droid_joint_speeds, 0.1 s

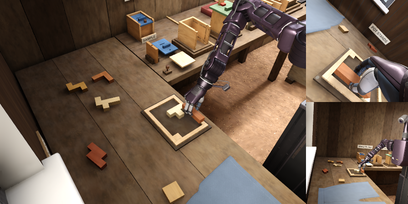R joints 81 110 -123 128 29 -26 52, 282 -386 63, 0 0 -100, 100 -1 0, 22, tips 13 22 104, 20 57 105, 6 57 105, -8 35 47, -18 35 43. Torso joints 709. Base. Camera 796 54 795, -40 -57 -72, -81 59 -1

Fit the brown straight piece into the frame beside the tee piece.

[0.06, -0.02, -0.09, -0.01, -0.08, -0.01, 0.06, 0.90, 0.000, 0.000, 0.000, 0.000, 0.000, 0.000, 0.000, 0.000, 0.000, 0.000, 0.000, 0.000, 0.000, 0.000, 0.000, 0.000, 0.000, 0.000, 0.00]
